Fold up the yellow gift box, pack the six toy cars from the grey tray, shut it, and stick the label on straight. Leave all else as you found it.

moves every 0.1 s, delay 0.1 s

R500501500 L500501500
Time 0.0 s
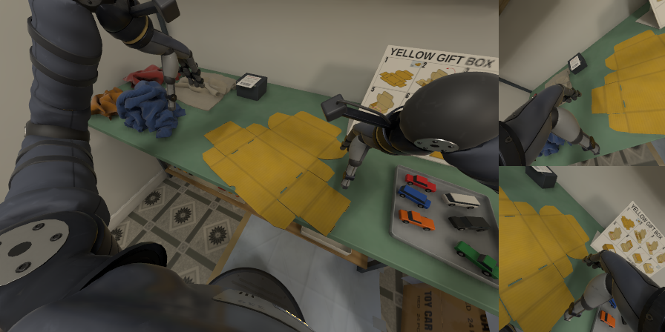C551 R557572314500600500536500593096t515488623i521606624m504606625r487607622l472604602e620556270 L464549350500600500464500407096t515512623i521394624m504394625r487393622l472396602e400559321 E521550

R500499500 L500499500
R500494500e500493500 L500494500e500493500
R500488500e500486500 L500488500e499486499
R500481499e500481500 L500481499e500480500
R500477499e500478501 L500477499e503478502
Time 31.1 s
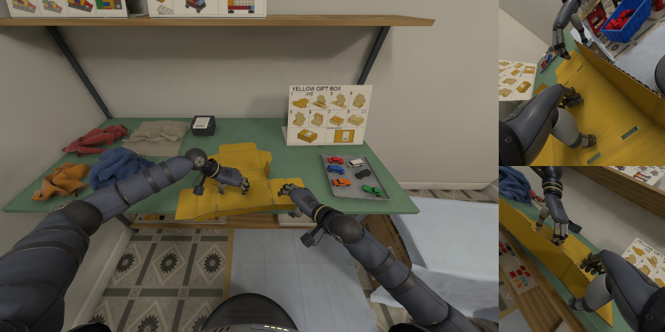C546 R536635335472588539459453578064t515507625i521587626m504587625r488587622l472589609e611617238 L486639351501599511400501498071t515498624i520413625m504411625r488410622l473410609e402591297 E500546

hold
hold
hold
R500504504
hold
hold
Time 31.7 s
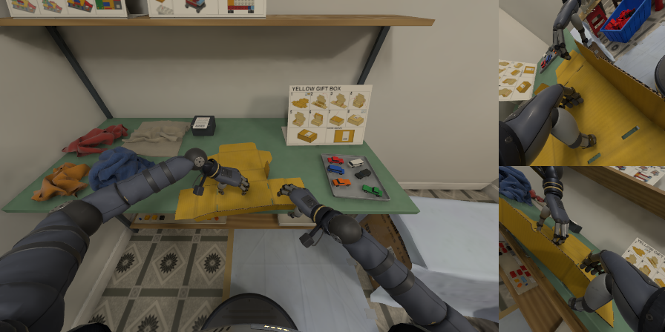C546 R536635335472588539459453578064t515507625i521587626m504587625r488587622l472589609e611617238 L486639351501599511400501498071t515498624i520414625m504411625r488410622l473410609e402591297 E500546

R500496522496503500500
R499489540492505499500
R491491544489507500500
R482497538487507501500
R472501529486507500500
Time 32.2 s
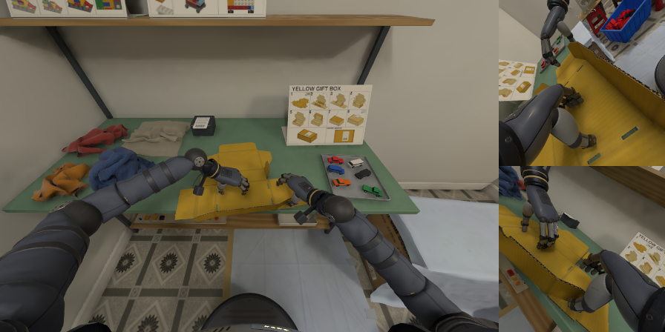C546 R534631347474591532464460585066t516505624i521587626m504587625r488587622l472589609e605620252 L486639351501599511400501498071t515498624i520414625m504411625r488410622l473410609e402591297 E500546

R467503520486508499500
R465507508484509495500t500503500
R468510498482510490500
R473512490482511486500t501503500
R480512485485510485500
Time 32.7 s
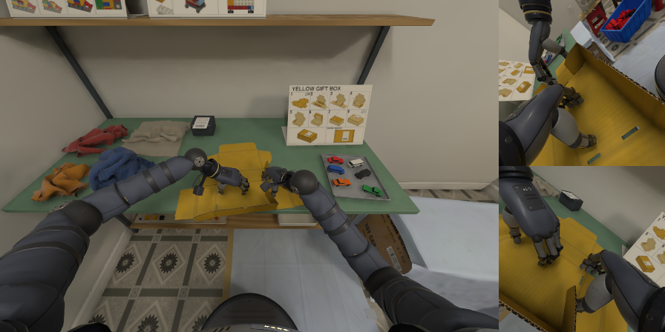C546 R519632352484598508477488597065t514507624i521587626m504587625r488587622l472589609e583624274 L486639351501599511400501498071t515498624i520414625m504411625r488410622l473410609e402591297 E500546

R490509490491506489500t502501500
R498505499497502496500t502499500
R506500510504497505500
R512497517509493511500
R522496519510495513500t501498500
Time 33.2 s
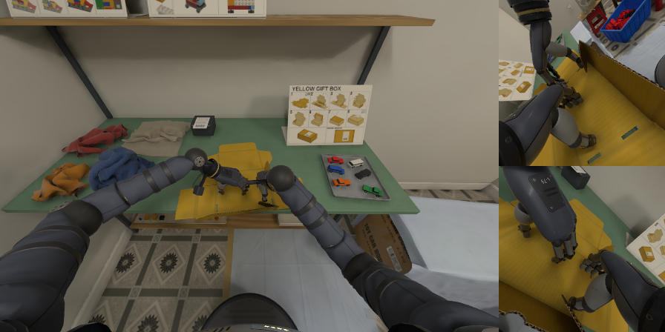C546 R515634348496600498484501599063t515509624i521587626m504587625r488587622l472589609e575623279 L486639351501599511400501498071t515498624i520413625m504411625r488410622l473410609e402591297 E500546

R530497516508498513500
R536500507506501511500t500498500
R537502500504501509500t499505500i500496500m500496500r500496500l500498500
R526497500502490504500t499512500i500489500m500488500r500488500l500490500
R513490504501478498500t499512500i500489500m500488500r500488500
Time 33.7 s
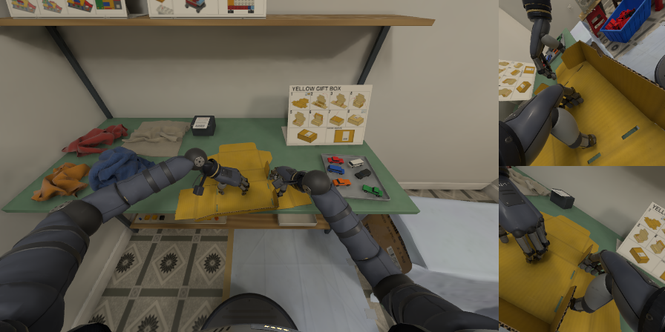C546 R531631353474596511480483597060t515509624i521584626m504585625r488585622l473586610e594622267 L486639351501599511400501498071t515498624i520414625m504411625r488410622l473410609e402591297 E500546

R506487506501472495500t500511500i500488500m500488500r500488500
R504487506501471494500t500503500i500498500m500499500r500495500l500495499
R504487505501471494500t501515497i500492498m500497499r500496500l500494500
R504487505500471495500t500503500i500498500m500498500l500496500
R504488506500471495500t501509498i500493499m500495499l500498500
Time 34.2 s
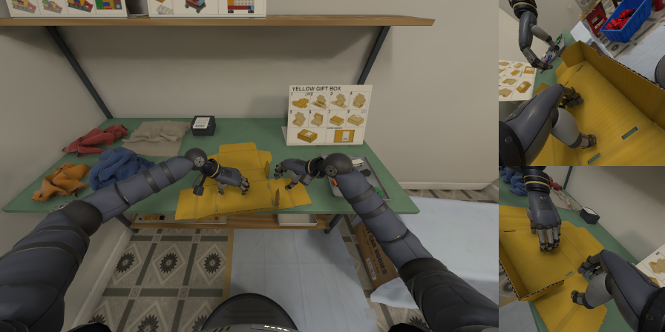C546 R534623353479598503438484577036t515523624i521573625m504574625r488572622l473575609e603611276 L486639351501599511400501498071t515498624i520414625m504411625r488410622l473410609e402591297 E500546

R502489509501471495500t499495502i500501501m500498501
R494494517501471495500t500496501
R485499527501471494500
R479504536501471494500
R476506540501471494500
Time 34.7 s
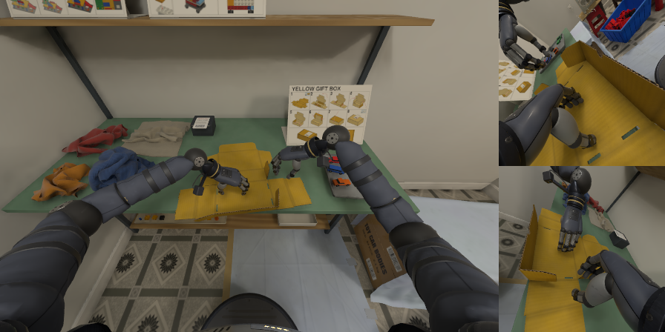C546 R533617359489599497406491534032t515524625i521570625m504570626r488571622l473573609e598601293 L486639351501599511400501498071t515498624i520414625m504411625r488410622l473410609e402591297 E500546

R477507539501473495500
R479506536501476495500
R485506526501482496500
R493505514
hold
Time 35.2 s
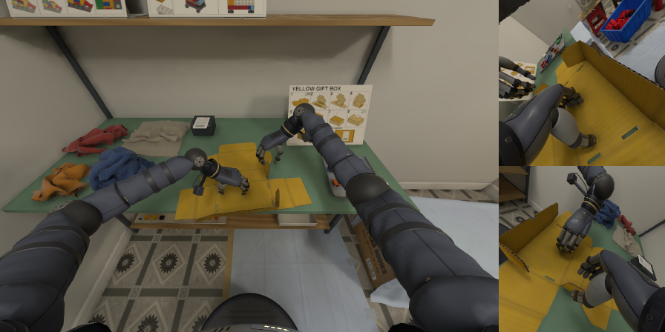C546 R522618375500600496401500488032t515523625i521570626m504570626r488571622l473573609e573584313 L486639351501599511400501498071t515498624i520413625m504411625r488410622l473410609e402591297 E500546

hold
hold
R499504504500500500500
R499506504
R500518503497500500500
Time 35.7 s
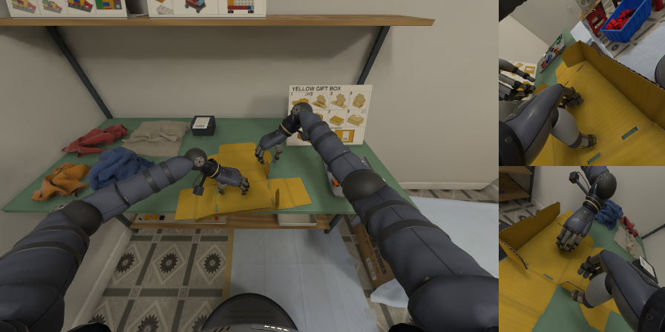C546 R522619376501600496401500486032t515523625i521570626m504570626r488571622l473573609e572583314 L486639351501599511400501498071t515498624i520414625m504411625r488410622l473410609e402591297 E500546

R502530503495500500500
R501532503495500499500
R500526503496500499500t500505500i500495500m500495500r500496500l500496500
R500516503m500494500r500495500l500495500
Rt500505500i500494500m500494500r500495500l500495500
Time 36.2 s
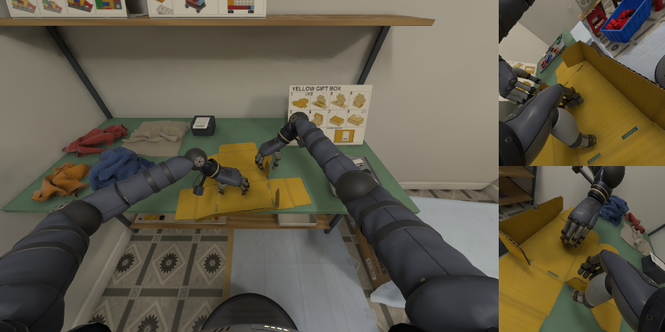C546 R522629376501600490401500486031t515524625i521570626m504569626r488570622l473572609e568584314 L486639351501599511400501498071t515498624i520413625m504411625r488410622l473410609e402591297 E500546

Rt500505500i500494500m500494500r500495500l500495500
Rt500505500i500494500m500494500r500495500l500495500
Ri500494500m500494500r500495500l500495500
Rt500505500i500494500m500494500r500495500l500495500
Rt499505500i500494500m500494500r500495500l500495500
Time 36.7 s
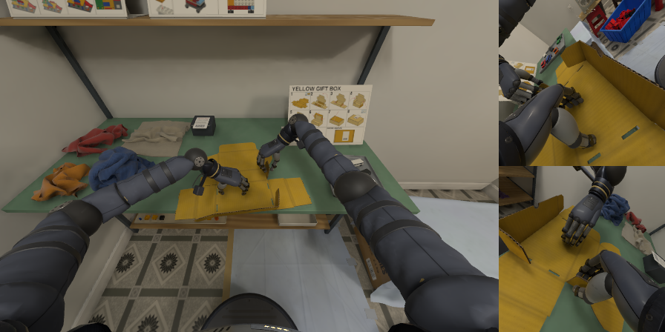C546 R522630376501599490401500486013t516532625i521560626m504559626r488562622l472564609e567584314 L486639351501599511400501498071t515498624i520414625m504411625r488410622l473410609e402591297 E500546

Rt499505500i500494500m500494500r500495500l500494500
Rt500505500i500494500m500495500r500495500l500494500
R500504502500500500500t500505499m500496499r500495500l500494500
R501502496504500501500t501507497i500495498m500497498r500491500l500492500
R502500487507500501500t503521491i499489495m501494496
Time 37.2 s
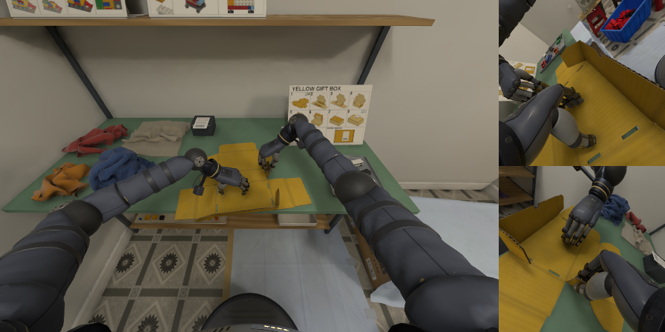C546 R522630376501600490401500486001t515537625i521553626m504553627r488554622l472555609e568584314 L486639351501599511400501498071t515498624i520413625m504411625r488410622l473410609e402591297 E500546

R503501481509500501500t505533483i499483491m501491494r501495498
R502503480510500502500t507536481i499483491m501491495r502493497
R502507480511500502500l501498499
R502511479511500502500t508534482i500482491r501495497
R501516479511500502500r501495497
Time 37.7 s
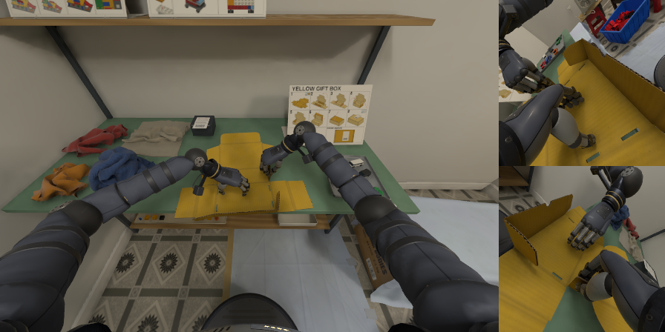C546 R523629368499599510401500486000t513539623i519551625m505551625r488550622l472549609e583597303 L486639351501599511400502499070t514497624i522413625m504411625r488410622l473410609e402591297 E500546

R501521481512500502500l500499500
R502526484510500501500r500497498
R502531488507500501500t507534483m500491496l501499500
R501534495503500501500
R502535501500501500500 L496521502t502494501i500502501m500503500r500503500l500501500
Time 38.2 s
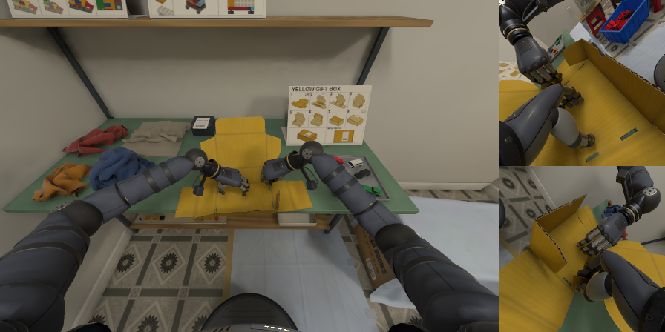C546 R523635359495594535401500486000t514539623i521552625m504551624r487549621l473549609e595608289 L486640351501599511400502499070t513496624i521412625m504411625r488410622l473410609e402591298 E500546

R502527505 L497503501499496500500t503491501i500503501m500504500
R503519507 L498483500500493498500t503491501i500504501r500502500
R503517506 L501468498504486493500
L503464494507480490500t500504500i500499500m500499500l499496499
L504472492506480489500
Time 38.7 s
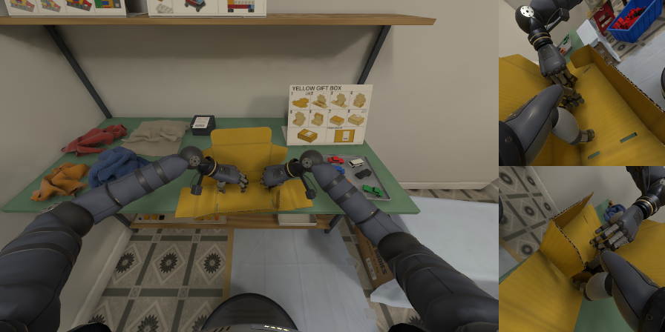C546 R523638358494593535401499486000t516541623i522553626m504551625r487549621l473548609e595609286 L486632349504599514401506488058t515488625i521415626m504414625r488413622l473414610e398589294 E500546

L503485497504488493500
Ll500499500
hold
hold
R500503503500500500500 L500503503
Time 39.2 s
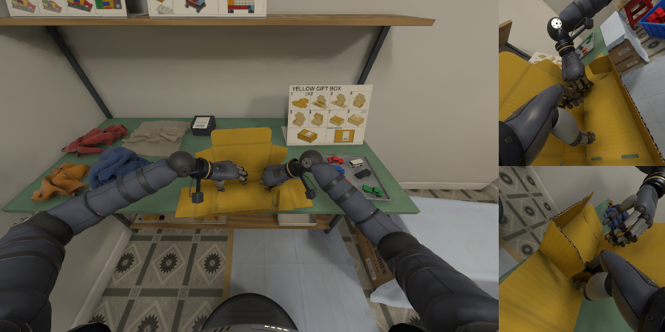C546 R523638358494593535401499486000t516541623i522553626m504551625r487549621l473548609e595609287 L487623347511597522406517470064t515493625i521414626m504413625r488413622l473411609e392589289 E500546

hold
hold
hold
R501506500
hold
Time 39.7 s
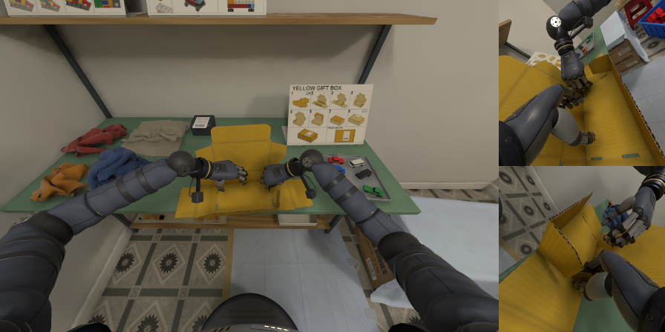C546 R523638358494593536401499486000t516541623i522554626m503551625r487550621l473548609e595609286 L487623347511597521406517470064t515493625i521414626m504413625r488413622l473411609e392589288 E500546

R502509500498500499500 L501498499501497498500
R503516499497500498500 L502488497503493495500
R504520498 L502481495505488492500
L503477493506482490500
L505475492506479489500
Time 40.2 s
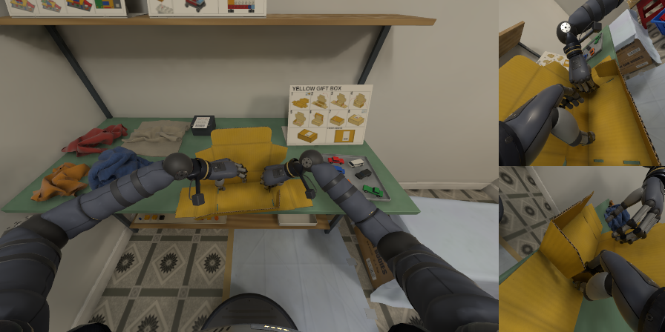C546 R523639358494593535401499486000t515541623i522553626m503551625r487549621l473548609e595609286 L487618346515595527411525462064t515493625i521414626m504413625r488413622l473411609e390590286 E500546

R504519499 L506473492507478488500
R504519499497501498500 L508474494507478488500
L510475497507478488500
L512477501507478488500
L516480505508478488500
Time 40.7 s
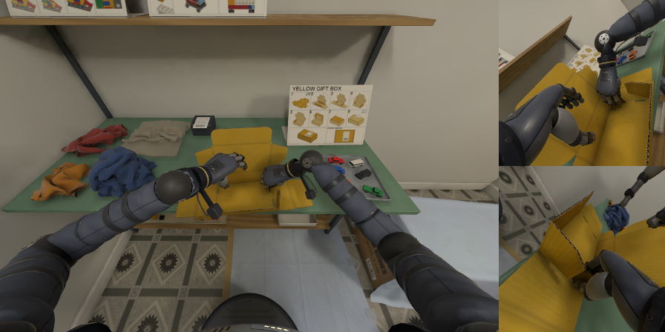C546 R523639358494593535401499487000t515541623i521553626m503551625r487549621l473548609e595609286 L491603342521586546440548436064t515493625i521414626m504413625r488413622l473411609e395602280 E500546

L520482509507477488500
R504519499497500498500 L523483512507477488500
L519486517506482491500
L509493525503491496500
L500498533501497499500e504492512
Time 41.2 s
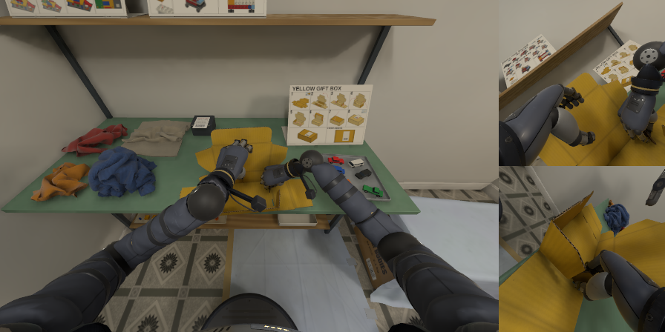C546 R523638358494593535401499487000t515541623i521553626m503551625r487549621l473548609e595609286 L499591347517575564480566428065t515493625i521414626m504413625r488413622l473411609e421617283 E500546

L496500536e496489513
L496502535
L497506534
L497509533
L496511533
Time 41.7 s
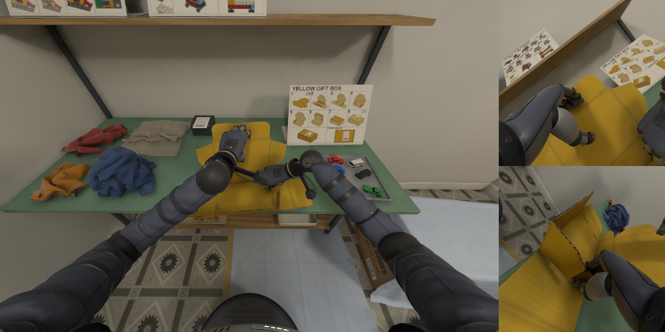C546 R523638358494593535401499487000t515541623i521553626m503551625r487550621l473548609e595609286 L498590364516574565482567428065t515493625i521414626m504413625r488414621l473411609e421613289 E500546

L498508518
L502502488r499498500
L506497463e499507491
L508495455
L498499460499500500500
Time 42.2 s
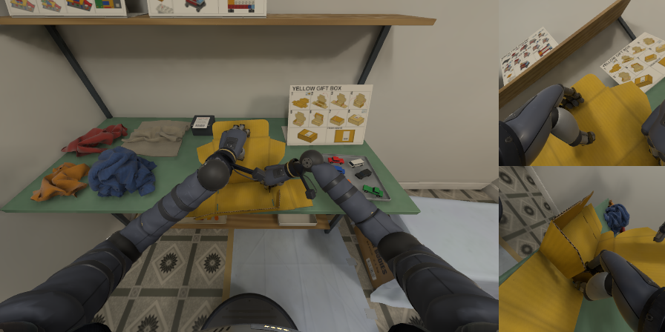C546 R523638358494593535401499487000t515541623i521553626m503551625r487550621l473548609e595609286 L498591363516574565482567428065t515493625i521414626m504413625r487412621l473411609e421614288 E500546

L477509472497500500500
L459517481495500500500r500501500
L452519484495501500500e447492467
L453518484496501500500e445485464
L454519485495500501500e447480460
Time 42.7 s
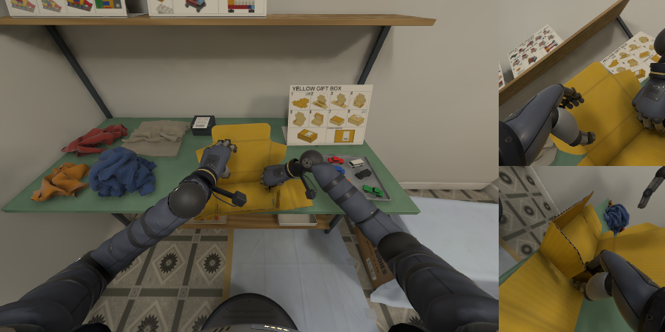C546 R523638358494593535401499487000t515541623i521553626m503551625r487549621l473548609e595609286 L484595347517577562482564425065t515493625i521414626m504413625r487412621l473411609e406615275 E500546

L455519487495500501500e449474458
L454518491496500500500e451466458
L456521491495500500500
L461527487494500500500
L469534482493500500500
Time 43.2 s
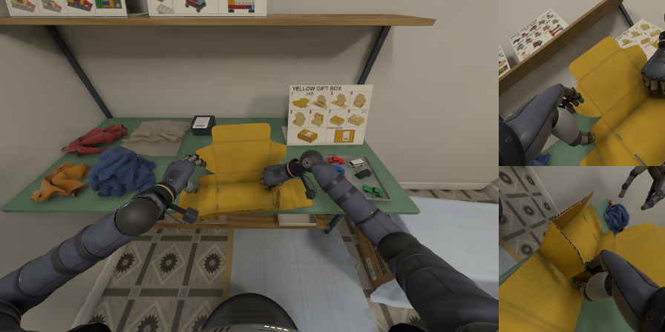C546 R523638358494593535401499487000t515541623i521553626m503551625r487549621l473548609e595609286 L459604339517581556482558421065t515493625i521414626m504413625r487413621l473411609e379599253 E500546

L480541476491500500500
L492546474491500500500
L505548476494500501500
L520542484496500501500
L535529495497500500500e529546502
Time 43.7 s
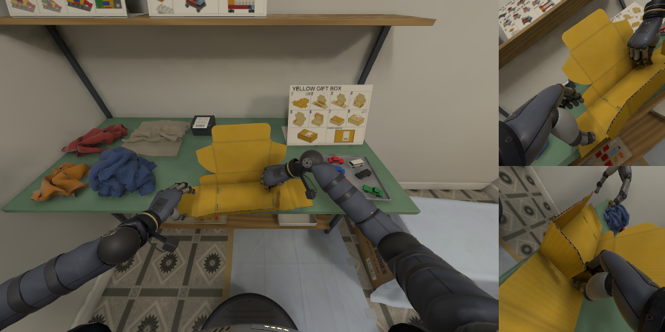C546 R523638358494593535401499487000t515541623i521553626m503551625r487549621l473548609e595609286 L451625326517588545482548414065t515493625i521414626m504413625r487413621l473411609e373591236 E500546

L537517503e529542511
L522508504
hold
hold
hold
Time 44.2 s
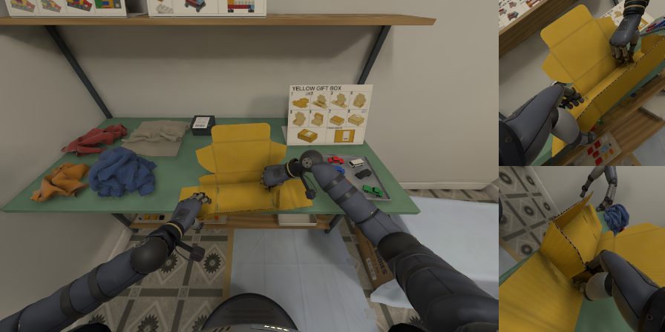C546 R523638358494593535401499487000t515541623i521553626m503551625r487549621l473548609e595609286 L463633324517589543482546413065t515493625i521414626m504413625r487413621l473411609e383606237 E500546

hold
L501502503
L502502504
hold
hold
hold
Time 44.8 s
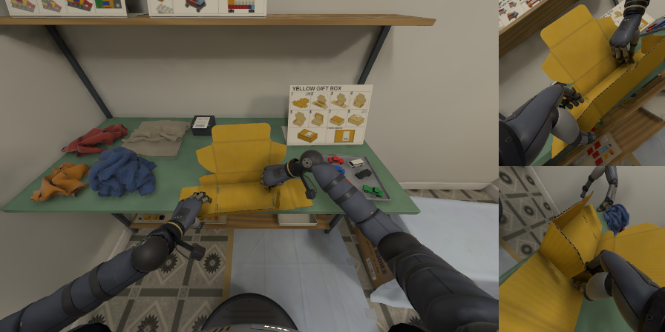C546 R523638358494593535401499487000t515541623i521553626m503551625r487550621l473548609e595609286 L463633325517589543482546413065t515493625i521414626m504413625r487413621l473411609e383607238 E500546

L495499521497500500500
L492495539494499500500
L498493545491496498500
L510495540489494496500
L522497533488493497500
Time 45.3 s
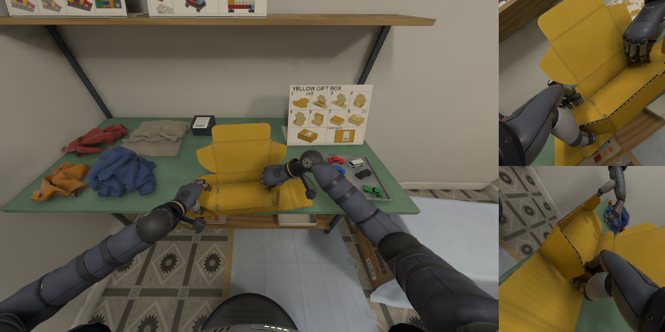C546 R523638358494593535401499487000t515541623i521553626m503551625r487549621l473548609e595609286 L462631339518592534486537408067t515495625i521414626m504413625r487413621l473411609e385607249 E500546

L530500525486492498500t500497500
L533505514483491501500e545516546
L533509504480490506500t502496500e548511545
L529512495480489510500e549508540
L524513489482490511500
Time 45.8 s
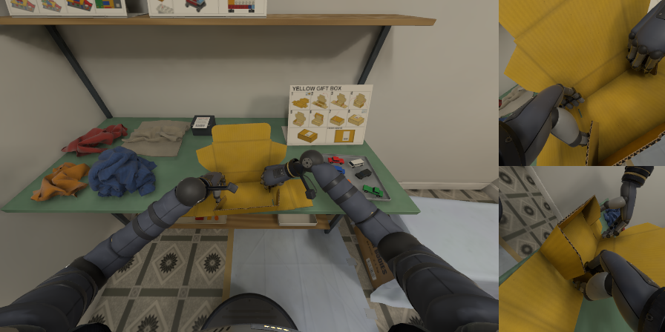C546 R523638358494593535401499487000t515541623i521553626m503551625r487549621l473548609e595609286 L477632345512599508501508400064t514492624i521414626m504413625r487413621l473411609e406616274 E500546

L514510491489494508500t502500500
L504504498497498503500t502501500
L493499507505503496500
L484495513511506492500t501502500
L475493512513505490500t501502500
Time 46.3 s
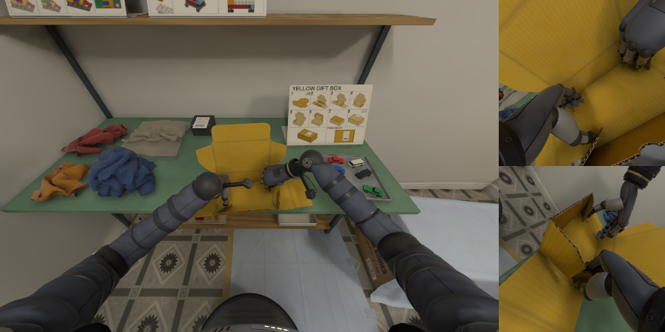C546 R523638358494593535401498487000t515541623i521553626m503551625r487549621l473548609e595609286 L479633343507600501506500400063t516491624i521414626m504413625r487413621l473411609e415617280 E500546

L469495507511502490500t500502500
L465499498508499490500
L463502492506497490500t499496500i500503500m500504500r500504500l500503500
L462504497501497488500t499488500i500511500m500512500r500512500l500511500e461481464
L462505506496497485500t499488500m500512500r500512500l500511500
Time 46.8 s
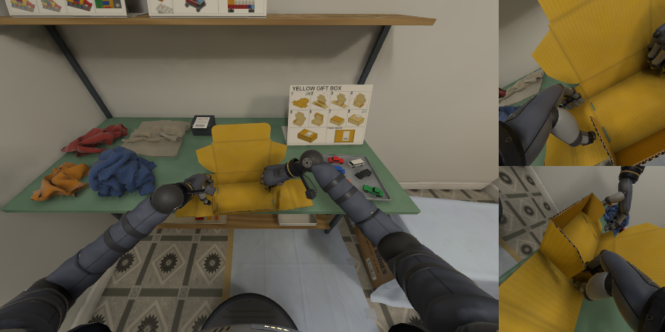C546 R523638358494593535401499487000t515541623i521553626m503551625r487549621l473548609e595609286 L462631343525595517507516401061t516491624i521415626m504415625r487415621l473413609e395613263 E500546

L462505511494497483500t500489500i500511500m500511500r500511500l500510500
L463505513494498483500t500493499i500504499m500502499r500505500
L467504518494498484500t499500500i500504500m500502500l500502500
L472504524495498485500t500497499i500504499m500502500r500501500l500502500
L483503532496498488500t501486497i500510498m500506499
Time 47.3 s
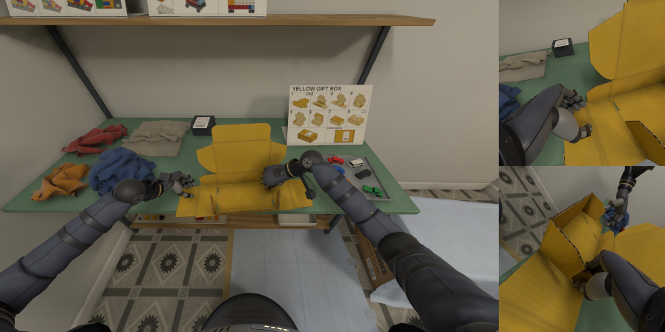C546 R523639358494593535401499487000t515541623i521553626m503551625r487549621l473548609e595609286 L443632351554584509514502401036t515479624i521428625m504427625r487428621l473425609e380600253 E500546

L494503535497498492500t500497500i500502500m500501500
L511503528498499496500t501491499i500504500m500502500
L524503518499499498500t499508502i500495501m500498501
L533503508
L534502500t499505501i500498500m500501500r500502500l500502500
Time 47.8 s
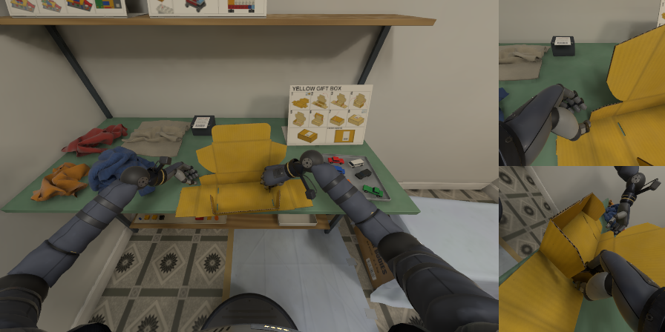C546 R523639358494593535401499487000t515541623i521553626m503551625r487549621l473548609e595609286 L447632362561579508516497401027t515473624i521432625m504430625r487428621l473426610e386604262 E500546

L523502487500500501500t500501500
L509502478500499503500t500497500i500503500m500504500r500504500l500503500
L504502478500498504500t501495499i500501500m500501500l500503500
L508502483499498505500t501488497i500504499m500502499r500504500l500504500
L516503484499497507500t502480494i500510497m500503498
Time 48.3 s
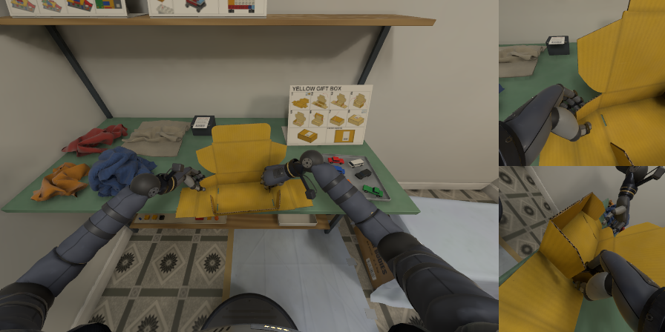C546 R523639358494593535401499487000t515541623i521553626m503551625r487549621l473548609e595609286 L456631354558581509518498402027t515473624i521430625m504432625r487432621l473430610e388608260 E500546

L524503483499497509500t502476491i499514496m500505498
L532501487498496513500t502483494
L537501494498496517500t500489496i500511498m500504500r500502500l500502500
L539502501500496521500t498492497i502510498m500501500
L537503507502497523500t496492497r500503500l500503500
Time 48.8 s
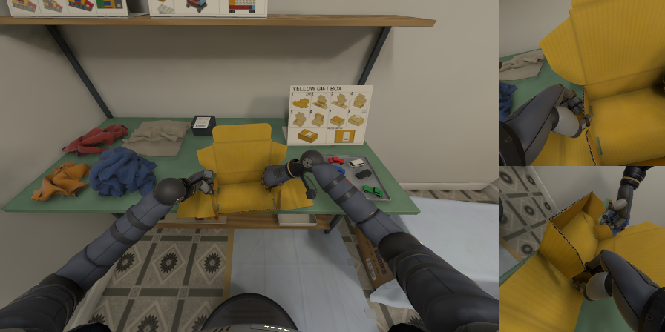C546 R524639358495593535401499487000t515540623i521552625m504550625r487549620l473548609e596609286 L469631348531594514529505404013t524462622i517431624m504437623r487436621l473434610e403616269 E500546

L533505510506498523500t493494498i503509499m500499501e539504535
L523505514511498523500t496499500m500500501r500498500l500498500e530500527
L515505516515498521500t497516505i501494503m500498502
L512506516517499518500i501492503m500498501
L508505511512500511500i501492503
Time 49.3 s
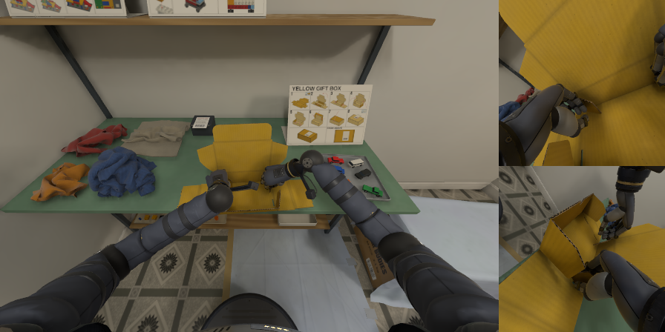C546 R524639358494593535401499487000t515540623i521553626m504550625r488549620l473548609e595609286 L478632354495594532527533409012t516463622i521438625m504436625r487435621l472433610e416617281 E500546

hold
hold
Lt500501500
R500503502500500500500
Li500500499
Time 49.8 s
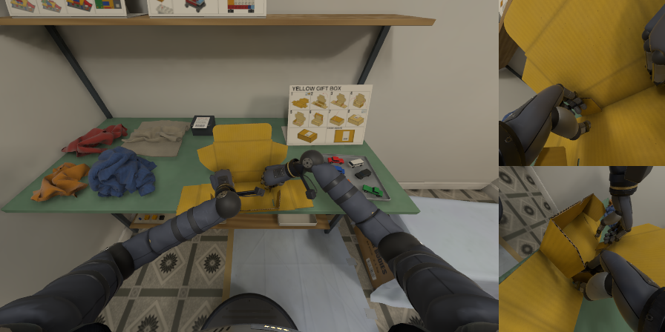C546 R524638358494593535401499487000t515540623i521553626m504550625r487549620l473548609e595609286 L479632355489591540524541412023t515471624i521432627m504435625r487434621l472432610e419618282 E500546

hold
L500501500i500501499
R500505500
hold
hold
L500501500i500501500
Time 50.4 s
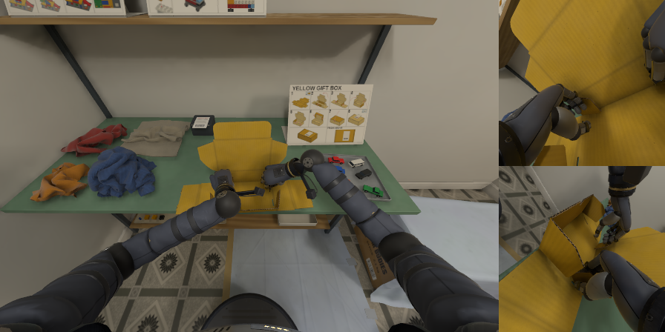C546 R523638358494593536401499487000t516541623i522553626m503551625r487549621l473548609e595609285 L479632355489591539524541412022t515471624i521434625m504435625r487434621l472432610e419617281 E500546

L499500498498500498500
L495499493491501492500
L491499489486501487500
L487499488485502483500
L484499489486503482500
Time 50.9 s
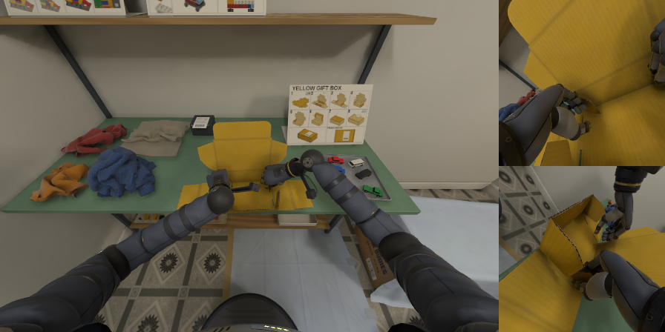C546 R523638358494593536401499487000t516541623i522553626m503551625r487549621l473548609e595609285 L477632351502596526528525407022t515472624i521435625m504435625r487434621l472432610e414617278 E500546

L480500490490505482500
L474502492496508483500
L464504498504511484500
L463503502508511487500e449476460
L477502502506507493500
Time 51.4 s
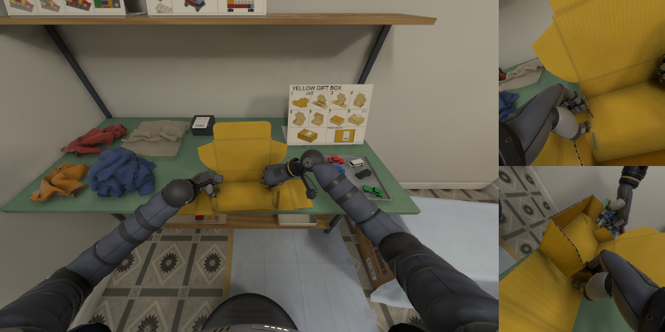C546 R523638358494593536401499487000t516541623i522553626m503551625r487549621l473548609e595609285 L466632347532594515520509402022t515472624i521435625m504435625r487434621l472432610e397614265 E500546

hold
L500502501
hold
hold
hold
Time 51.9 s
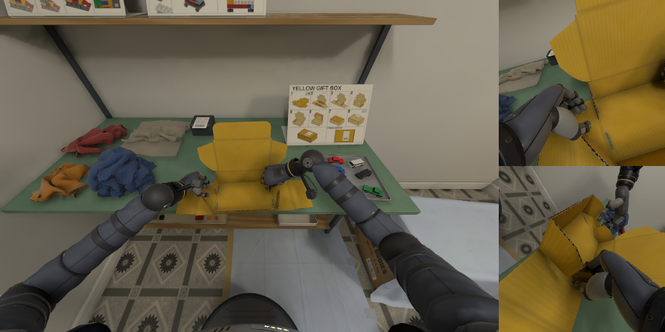C546 R523638358494593536401499487000t516541623i522554626m503551625r487549621l473548609e595609285 L460631348539590518515513402022t515472624i521435625m504435625r487434621l472432610e389609259 E500546

hold
hold
Le509511495
Le520522490
Rt503531483i497478489r501497499 L501502500e527528487
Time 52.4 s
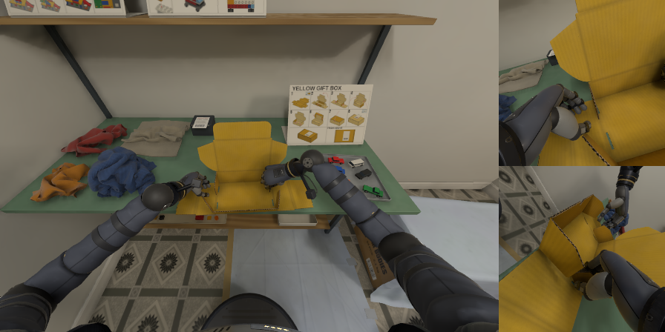C546 R523638358494593536401499487000t516541623i522554626m503551625r487549621l473548609e595609285 L461631348539590518515513402022t515471624i521435625m504435625r487434621l472432610e393613257 E500546

Le531528487
Le534527487
Le537526488
Le540524489
Le543521491
